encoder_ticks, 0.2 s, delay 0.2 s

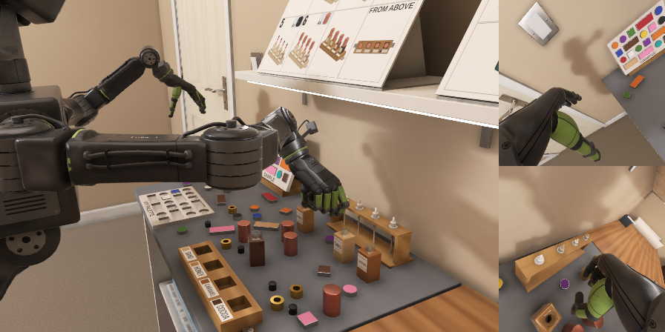R joints 88 30 -92 81 -125 102 -63, 587 -228 72, 4 3 -100, 38 -92 -1, 18, tips 17 24 107, 17 70 108, 6 43 74, -10 41 66, -22 39 59. L joints 55 72 -23 99 73 -88 15, 480 448 215, 1 0 -100, -100 0 -1, 96, tips 15 12 123, 21 -106 124, 4 -106 125, -13 -107 122, -28 -104 102. Torso joints 315. Base. Camera 126 -876 448, 38 87 -31, 91 -42 -4
3051,2386,1006,2967,629,3212,1326,18,17,24,107,17,70,108,6,43,74,-10,41,66,-22,39,59,2670,2872,1792,3170,2875,1045,2217,96,15,12,123,21,-106,124,4,-106,125,-13,-107,122,-28,-104,102,315,0,0,2048

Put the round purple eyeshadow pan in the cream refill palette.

3004,2306,986,2805,622,3196,1350,18,17,24,107,17,70,108,6,43,74,-10,41,65,-21,39,59,2670,2873,1792,3172,2876,1044,2218,96,15,12,123,21,-106,124,4,-106,125,-13,-107,122,-28,-104,102,315,0,0,2048
